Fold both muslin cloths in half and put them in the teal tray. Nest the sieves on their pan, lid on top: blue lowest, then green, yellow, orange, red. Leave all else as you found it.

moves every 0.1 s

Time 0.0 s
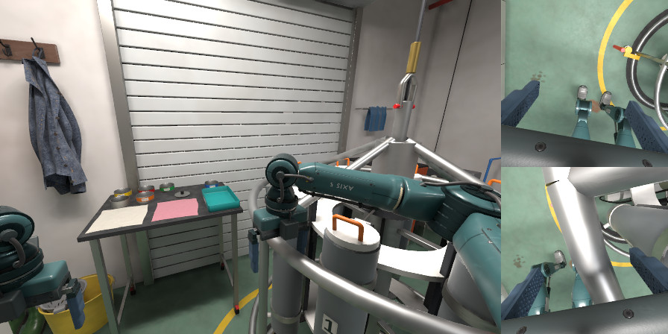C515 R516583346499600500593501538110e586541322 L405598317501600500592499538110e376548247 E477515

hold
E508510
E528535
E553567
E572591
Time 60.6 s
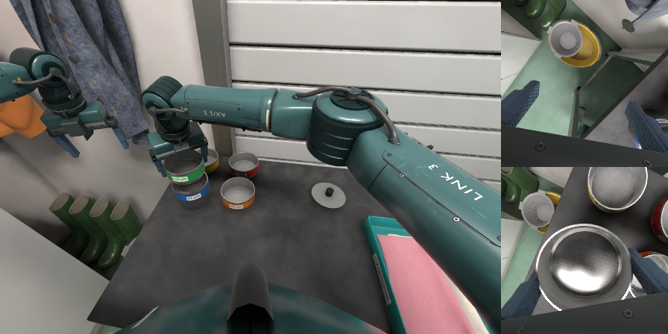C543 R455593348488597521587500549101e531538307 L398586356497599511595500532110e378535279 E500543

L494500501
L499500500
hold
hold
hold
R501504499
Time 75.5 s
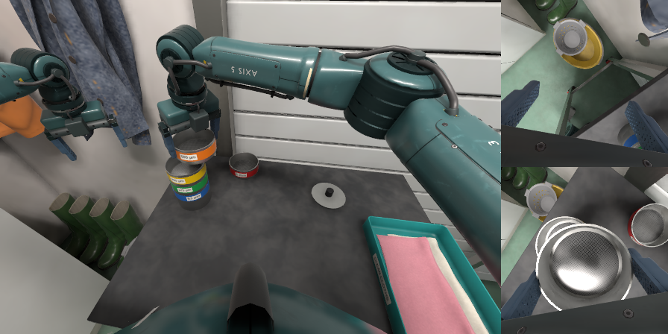C543 R463575347485597518577500563102e543528309 L398586356494599511587500549110e378535279 E500543

R467502502
R479501501
R491501501
hold
R500500501
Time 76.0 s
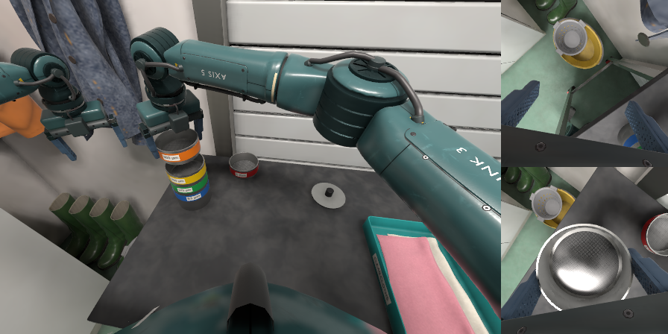C543 R455576347485597519577500563102e532529306 L398586356494599511587500549110e378535279 E500543

hold
hold
R501504499
R502509498
R502514498
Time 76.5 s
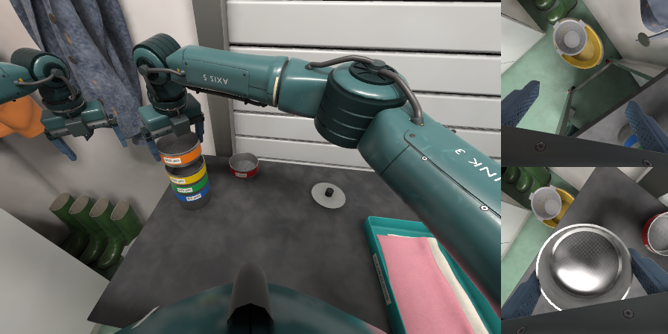C543 R456578347485597519577500563102e532530307 L398586356494599511587500549110e378535279 E500543

R501517498
R501516498
R501512499
R500508499
R500505500
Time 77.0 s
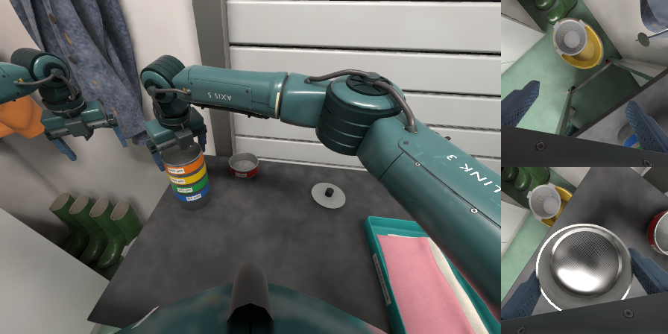C543 R456585346485597519577500563102e534534307 L398586356494599511587500549110e378535279 E500543

hold
hold
R500502500500499500510
hold
hold
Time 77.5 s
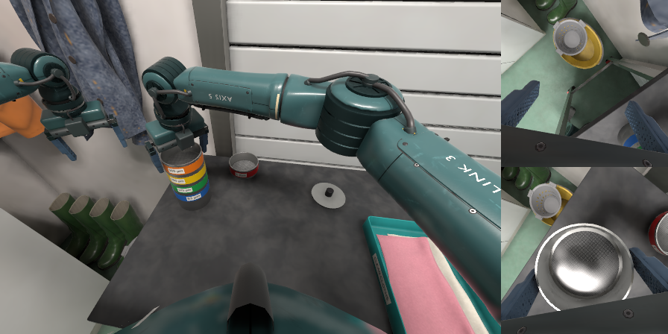C543 R456586346484597518577501564110e534534307 L398586356494599511587500549110e378535279 E500543

hold
R500499500 L501500500
R500494500 L506500502
R500488500 L513500505500501500500
R500478500 L525500508501502500500
R501469500 L536500512502503501500
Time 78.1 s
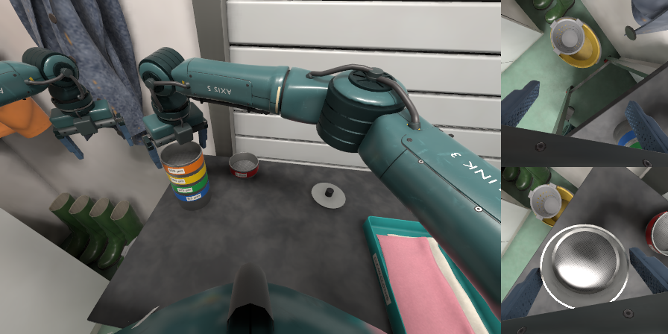C543 R456580346484597518577500564110e534532307 L404586358494599511588500548110e380535282 E500543

R507465500500501500500 L546499515502505501500e519495522
R517467500500502500460 L552499517501505500500e524494525
R535479500500503500460 L554499517502505500500
R549493500500504500460 L553500517502505501500
R556503499500505500460 L554500518502505501500
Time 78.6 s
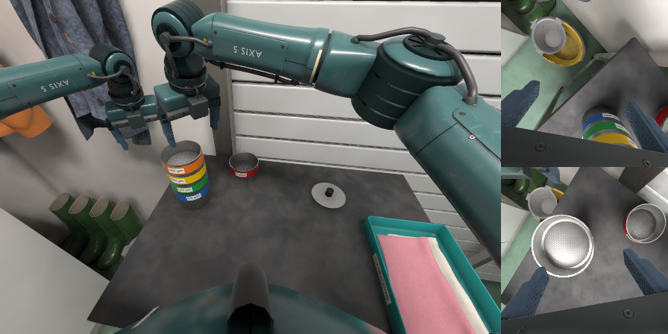C543 R470567346485597520580500561092e547524309 L431585366494599515592500540110e394533295 E500543

R557508499499505500460 L554500518502505500500
R556512499499505499468 L553500517502505500500
R555514498499505499500 L553500517502506501500
R554518498499505500500 L555501517502506501500
R553521499499505500500 L554504515502505500500
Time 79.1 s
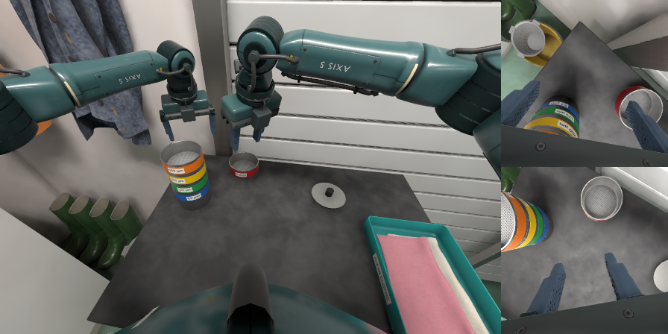C543 R500573345487597521585500553051e577528307 L460586375494598518595500530110e416533307 E500543

R552523499500505499500e545510486 L553509512502505500500
R550525499500505499500e544511483 L552515509502505501500
R550527498499505500500e541512481 L549523503503505501500
R549529498499504500500 L544530498503505500500
R548528499500504500500 L534533494502505500500
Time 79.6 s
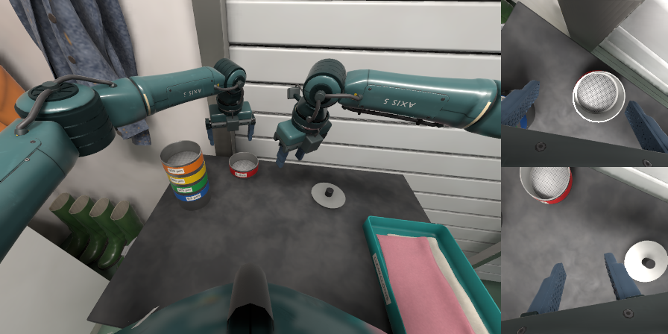C543 R527587344489597522589500545051e599535297 L487596378495597522598500521110e438539312 E500543

R548528499500505500500 L525532491501504500500
R549529499500505499500 L515525492501503500500
R547528499500505499500 L508515494501502500500
R544526499500505500500 L503507497
R539523499500504500500 L501502499
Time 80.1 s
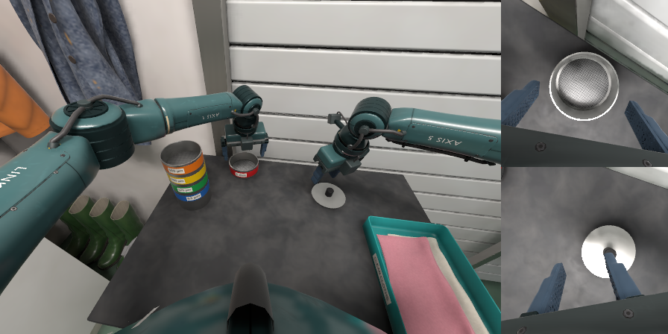C543 R553602344491597523593500536051e615542284 L495607375496597524599500517110e442544312 E500543

R530517499500503500500
R519511499
R508505500
hold
hold
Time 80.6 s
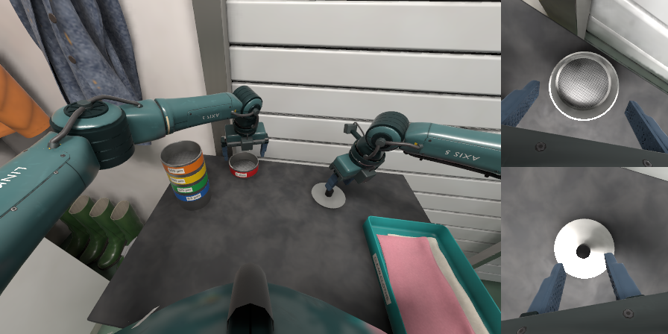C543 R562608344491597523594500534051e619544279 L495607375496597524599500517110e442544312 E500543

hold
L500504501
L500510502
L500516503
L499520504
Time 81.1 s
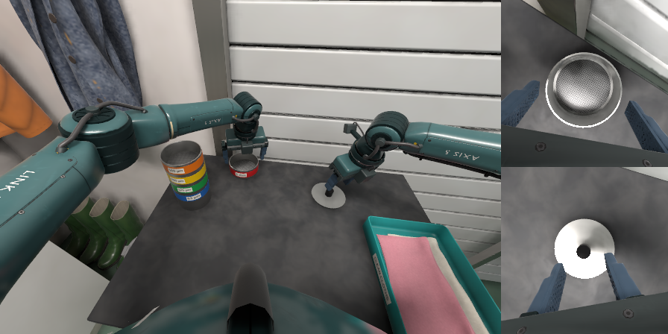C543 R562608344492597523594500534051e619544279 L495612376496597523599500517110e443546312 E500543

L499520504
L499519504
L500513504
L500509502
hold
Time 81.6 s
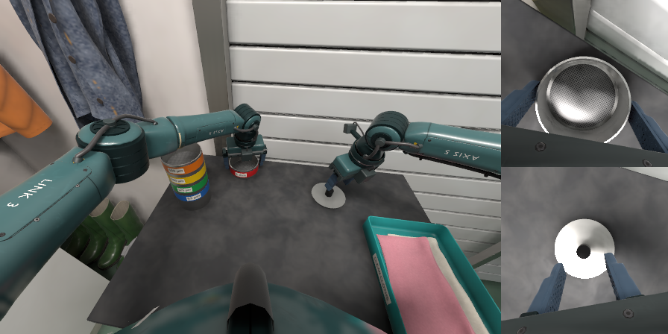C543 R562608344492597523594500534051e619544279 L495620377496597523599500517110e446551312 E500543

hold
L500500500500500500460
L500500500500500500460
L500500500500500500460
L500500500500500500490
L500499500500500500490
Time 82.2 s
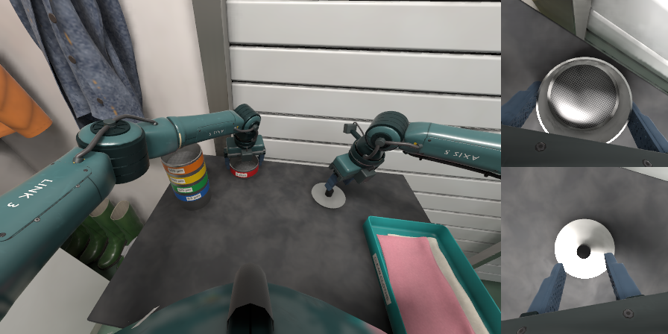C543 R562608344492597523594500534051e619544279 L495620377496597524599500517102e446551312 E500543

L500493500500500500490
L500483500
L500468500
L499455500
L498447499
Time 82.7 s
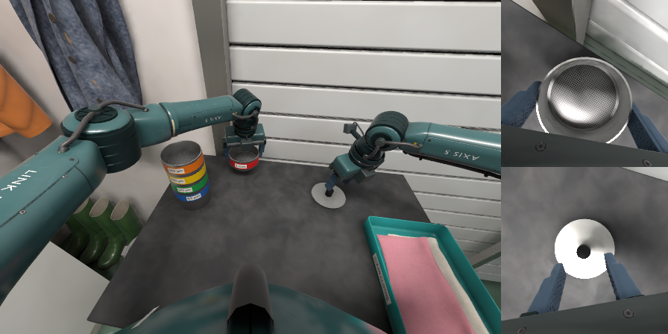C543 R562608344492597523594500534051e619544279 L495607377496597524599500517102e444545312 E500543

L497446497
L494445495
L491446493
L485448488
L478454482
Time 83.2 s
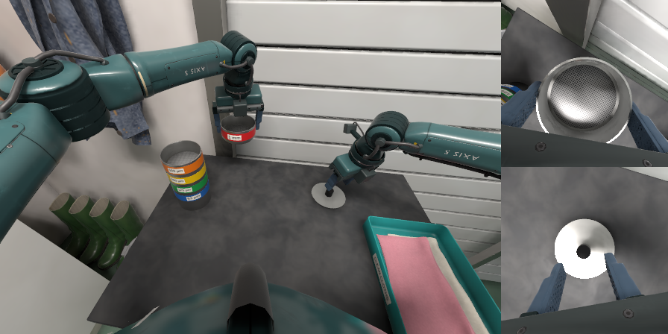C543 R562608344491597523594500534051e619544279 L490578374496597524599500516102e436529311 E500543

L469464476
L462475471
L458487467e448490482
L456495466e447494478
L457500467
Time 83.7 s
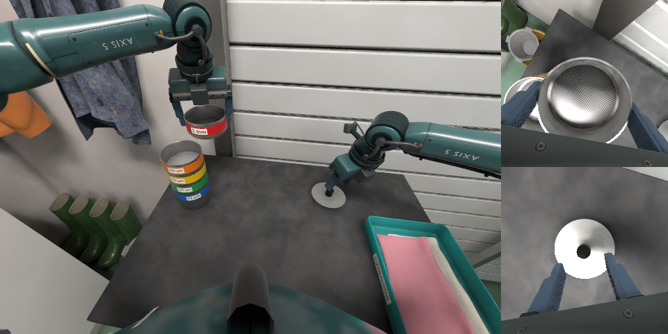C543 R562607344491597523594500534051e619544279 L470566358496597525599500516102e411522303 E500543

L462502470
L472502478
L482501486
L491501493499500500500
hold
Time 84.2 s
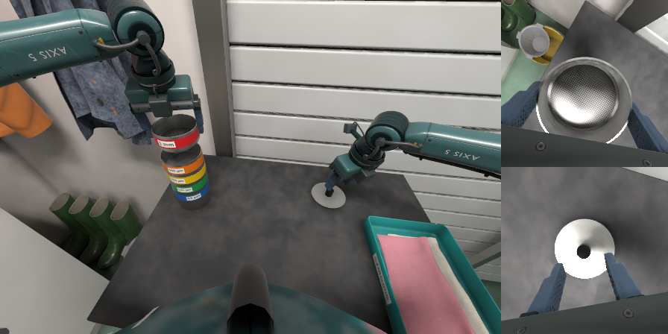C543 R562607344491597523594500534051e619544279 L457566348496597524599500516102e396523295 E500543

hold
hold
R499504501 L501504499
R499509502 L501510498
R498515503 L500515497
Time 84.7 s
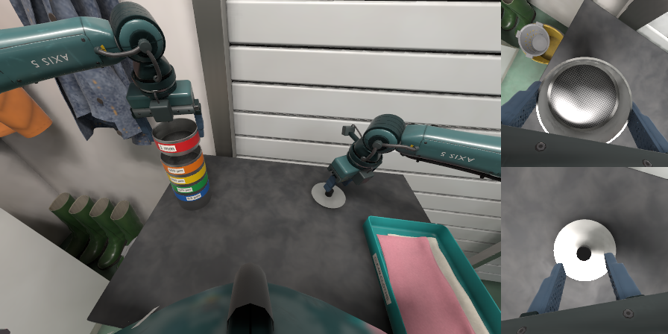C543 R561610344492597523594500534051e619545279 L457569347496597524599500516102e396524295 E500543

R497519504 L500517497
R498521504 L500516498
R499519504 L500512500
R499513503e496501505 L500508500
R499508502e497498504 L500505500
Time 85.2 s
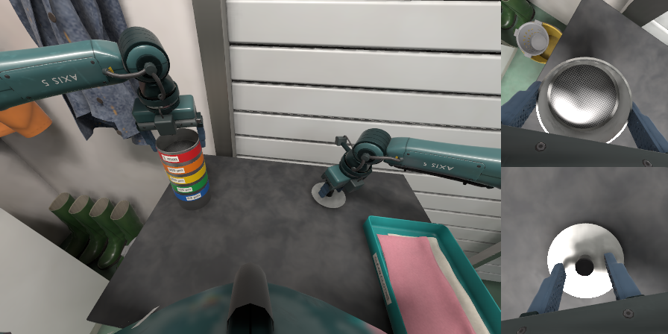C543 R560619346492597523594500534051e617548282 L457575347496597524599500516102e395527295 E500543

Re498501502 L500503500
R500502500
hold
R500500501
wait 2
R500500500500500500460 L500503500500500500510
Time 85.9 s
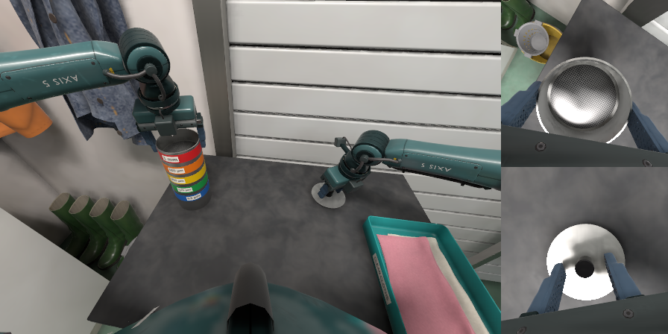C543 R560620346492597523594500534051e616548282 L457576347496597524599500516102e395527295 E500543

R500500500500500500460
R500500500500500500460 L500502500
R500499500500500500462
hold
hold
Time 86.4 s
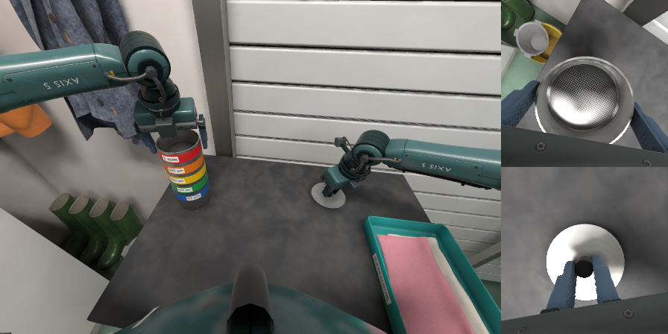C543 R560620346492597523594500534021e616548282 L457577347496597524599500516110e395528295 E500543

hold
hold
R500495500 L500497500
R500485500 L500492500
R497471501 L500484500
R491457500 L500476500
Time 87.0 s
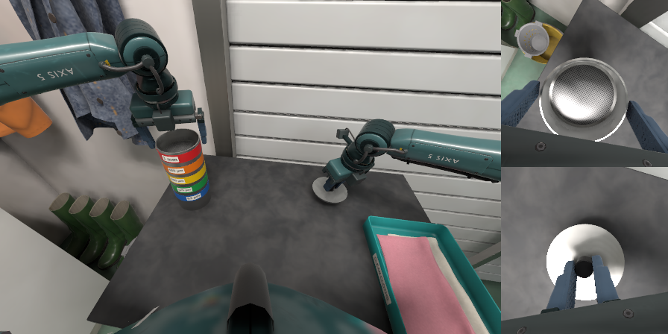C543 R559611346492597523594500534021e617546282 L457572347496597524599500516110e395526295 E500543

R481453500 L498470500
R468457500 L493464500
R459463501500498500500 L479470500
R455466501500497500500e474482524 L460484500e478497480
R453467500 L447495500e471504474
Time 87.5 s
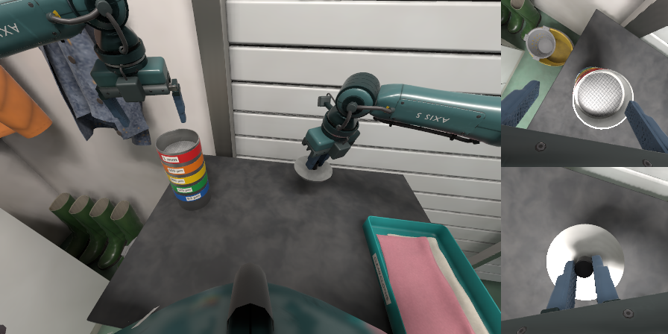C543 R540590347491597523593500536021e608537291 L444558347496597524599500516110e391522290 E500543

R453468500500498500500 L444500499e471508472
R454468501500497500500 L444501499
R454467500500497500500 L444502500
R453468500500498500500 L443503500
R452468500501498500500 L443503499
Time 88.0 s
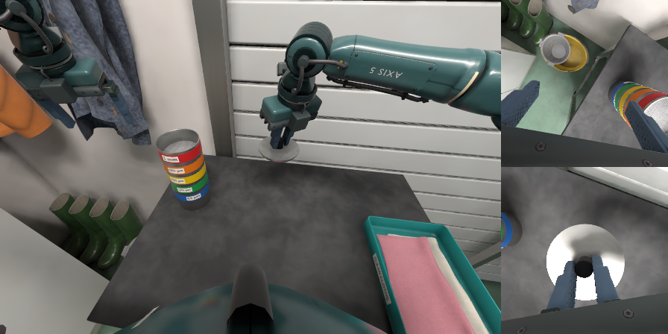C543 R515572347491597522592500540021e590528302 L414559347496597524599500516110e377527275 E500543

R452470500501497500500 L447503499
R451472500500497501500 L453503500
R449477501500497501500 L465503500
R447481501 L476502500
R446485500501498500500 L487501500
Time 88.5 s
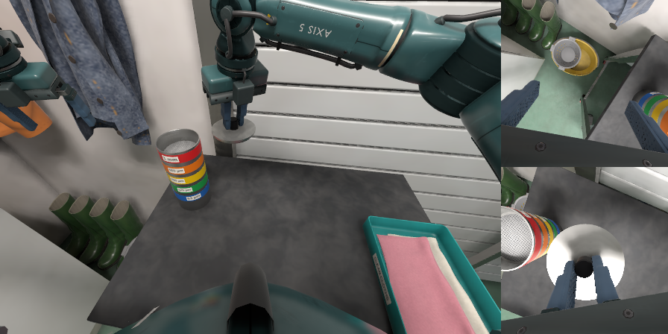C543 R487559347489597521590500545021e564520308 L394560347496597524599500516110e372531267 E500543

R445489500501497500500 L495500500500499500500
R444494500501497500500 L499500500
R445498500501498500500
R452499500501498501500
R465500500501498501500
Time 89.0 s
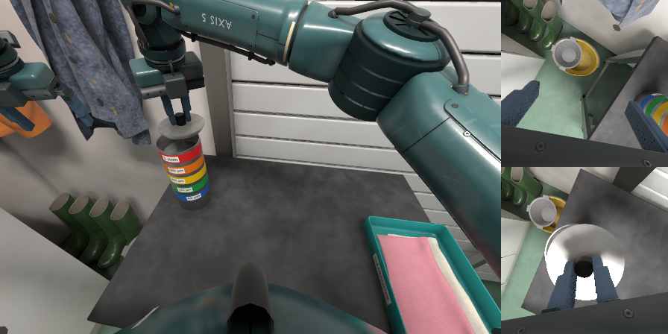C543 R459557347488597521587500549021e534519304 L394561347496597524599500517110e372531267 E500543

R480500501
hold
R499500501
hold
hold
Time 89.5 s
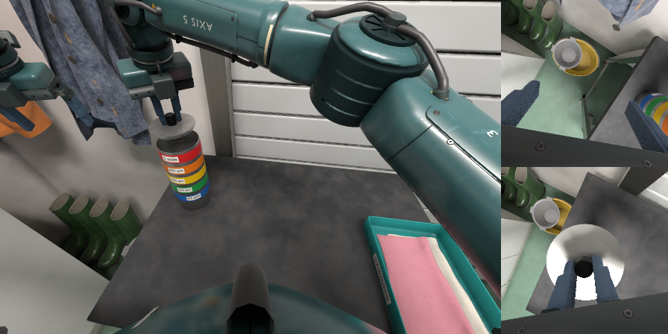C543 R456558347488597521587500549021e528520302 L394560347496597524599500517110e372531267 E500543

R500504499
R501509499
R502515499
R502517498
R501516498
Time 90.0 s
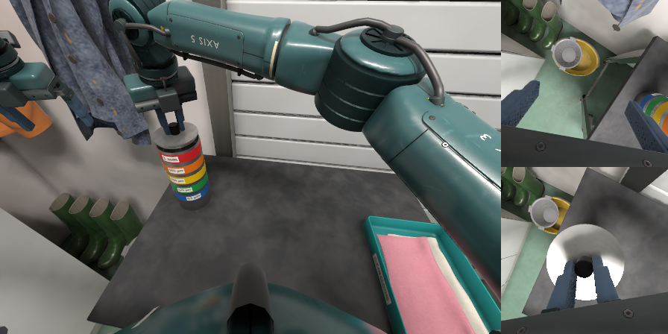C543 R456564346488597521587500549021e530522304 L394560347496597524599500517110e372531267 E500543

R500512499
R500508500
R500505500
hold
R500502500
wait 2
R500502500500500499529
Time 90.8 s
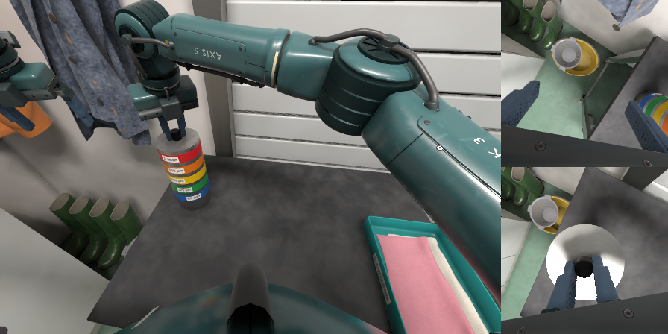C543 R456567346488597521587501549021e531524305 L394560347496597524599500517110e372531267 E500543

hold
hold
hold
hold
hold
